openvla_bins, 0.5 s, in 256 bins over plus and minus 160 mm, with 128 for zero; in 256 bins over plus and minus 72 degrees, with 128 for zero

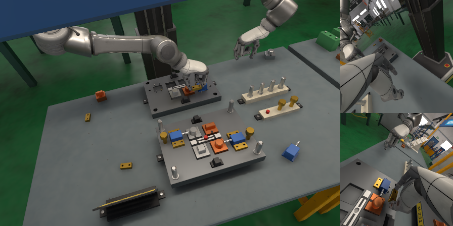R 113 -113 842, 15 66 74, 98 -22 0, 22, tips 14 22 134, 17 71 135, 7 49 68, -12 46 60. L 345 -263 947, 9 66 74, 99 -11 -3, 30, tips 13 -18 133, 16 -83 135, 7 -47 80, -11 -43 71. Base. Camera 643, -11 -66 -74

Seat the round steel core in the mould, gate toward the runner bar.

149 118 134 127 123 122 17 128 128 128 128 128 128 128 128 128 128 128 128 212 91 155 128 136 136 75 128 128 128 128 128 128 128 128 128 128 128 128 128 128 128
